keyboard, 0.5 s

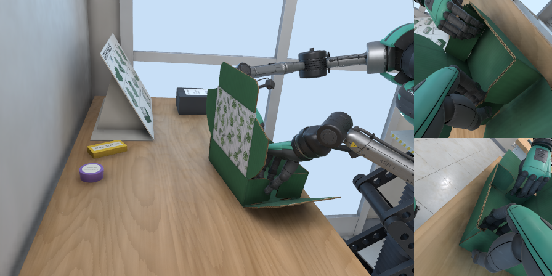R 165 419 901, 2 100 -7, 30 -7 -95, 35, tips 15 30 124, 21 79 125, 5 81 125, -12 75 122, -28 70 110. L 173 411 672, -35 93 -11, 33 1 -95, 0, tips 15 -39 124, 22 -51 126, 3 -50 125, -13 -48 120, -28 -48 109. Base. Camera 454, 3 41 91, 100 -8 0

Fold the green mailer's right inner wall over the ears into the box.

R> a1 f3 w2 x5 thumb 0 4 0 little 0 2 -1 L> thumb 0 0 1 ring 0 -1 0 little -2 0 0
